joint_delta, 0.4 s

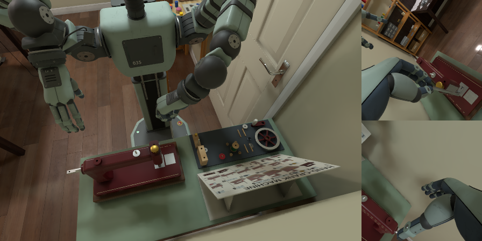R joints 161 38 65 111 78 -23 -21, 438 -185 478, 0 0 -100, 100 0 0, 81, tips 13 -10 103, 18 89 104, 3 90 105, -11 90 102. L joints 149 19 34 96 -8 -56 -71, 448 34 389, 0 0 -100, 15 99 1, 3, tips 13 -31 104, 20 -46 105, 5 -47 105, -8 -36 47. Torso joints 783. Base. Camera 750 -7 849, -52 13 -85, 24 97 0

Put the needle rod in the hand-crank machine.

L472438570421496479560497t501490497i499504498m501505498r500500500 B500500500
